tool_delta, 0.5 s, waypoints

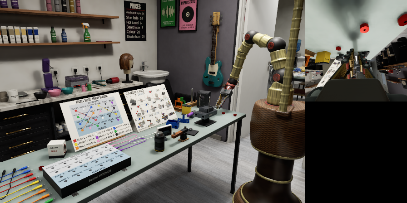R 550 551 1810, -56 64 -53, 69 1 -72, 13. Base. Camera 629, 0 27 96, 100 1 0

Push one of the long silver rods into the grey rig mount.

R492502510499500499493 B500500500
